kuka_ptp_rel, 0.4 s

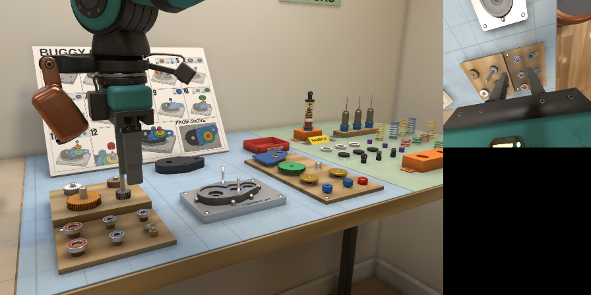R joints -18 -8 116 -1 73 -51, 536 149 887, 0 -1 -100, -93 36 0, 39. Camera 132 411 1044, 64 -73 -26, -75 -66 0

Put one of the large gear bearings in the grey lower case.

PTP_REL {A1 -4.71, A2 4.21, A3 -1.26, A4 0.03, A5 -3.07, A6 4.24}
GRIP(34.7)
